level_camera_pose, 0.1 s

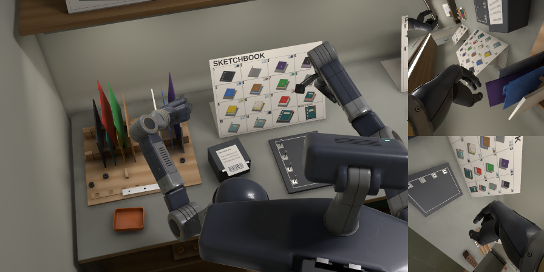R 376 1132 1058, 61 75 -24, -29 50 81, 9, tips 15 30 124, 15 64 126, 6 44 74, -10 40 66, -21 39 60. L -139 1197 1114, -13 43 89, -99 -8 -11, 12, tips 15 -34 125, 24 -60 125, 6 -60 125, -10 -41 66, -21 -39 60. Base. Camera 1422, -3 77 63, 100 4 0
R594783514561575476471550581009t500500500i500500500m500500500r500500500l500500500 L465799528487543589401492489012t500500500i500500500m500500500r500500500l500500500 B500500500

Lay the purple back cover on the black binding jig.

L465804529486543589401492489011i500501500
